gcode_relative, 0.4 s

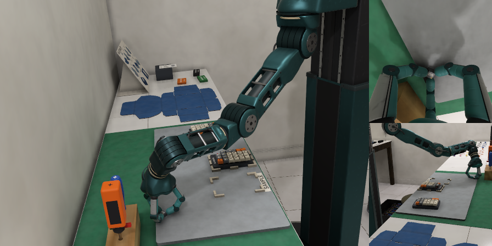R 636 109 11, -1 0 -100, -36 93 0, 17, tips 0 -16 136, 16 9 136, -14 8 137. Base. Camera 869 943 663, -34 -86 -39, -91 40 -9

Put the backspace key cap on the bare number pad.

G91 G1 X0.0 Y0.1 Z3.0 A0.0 B0.0 C0.0 S1.8
M100 (thumb) 0.0 2.0 -0.6
M100 (index) -1.5 -0.5 -1.4
M100 (middle) 2.6 -1.1 -2.3
